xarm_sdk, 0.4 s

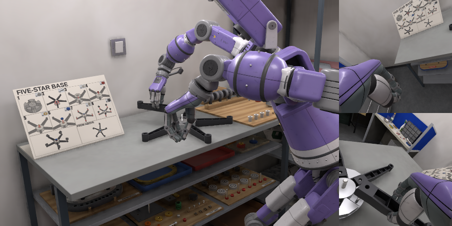R 534 -418 100, 6 -2 -100, 41 91 1, 25, tips 15 27 124, 23 66 125, 7 66 125, -10 43 56. L 380 338 222, 0 0 -100, -97 24 0, 0, tips 14 -41 123, 22 -50 125, 4 -50 125, -13 -51 122. Base. Camera 320 1303 582, 9 -95 -29, -100 -8 -4
right.set_servo_cartesian([533.9, -417.9, 100.2, 179.6, 3.3, 156.1])
right.set_gripper_position(217)
right.move_thumb(14.9, 26.7, 124.0)
right.move_index(23.2, 66.4, 125.1)
right.move_middle(6.9, 66.0, 125.1)
right.move_ring(-9.9, 42.8, 55.7)
left.set_servo_cartesian([380.3, 337.7, 222.1, 179.9, 0.1, -103.8])
left.set_gripper_position(0)
left.move_thumb(14.0, -41.2, 123.2)
left.move_index(21.7, -50.2, 125.4)
left.move_middle(4.2, -49.7, 125.0)
left.move_ring(-13.0, -51.1, 121.7)
base.move(0.0, 0.0, 0.0)

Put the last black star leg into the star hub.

right.set_servo_cartesian([532.9, -419.4, 76.0, 179.6, 3.4, 156.5])
right.set_gripper_position(88)
right.move_thumb(17.9, 55.6, 113.2)
right.move_index(21.3, 50.8, 120.2)
right.move_middle(5.4, 52.1, 119.2)
right.move_ring(-9.9, 42.9, 55.6)
left.set_servo_cartesian([380.0, 337.9, 222.2, 179.9, 0.1, -103.8])
left.move_thumb(14.9, -43.5, 122.5)
left.move_index(21.3, -47.6, 124.7)
left.move_middle(4.3, -48.6, 124.4)
left.move_ring(-13.0, -51.0, 121.7)
base.move(-0.1, 0.0, 0.0)
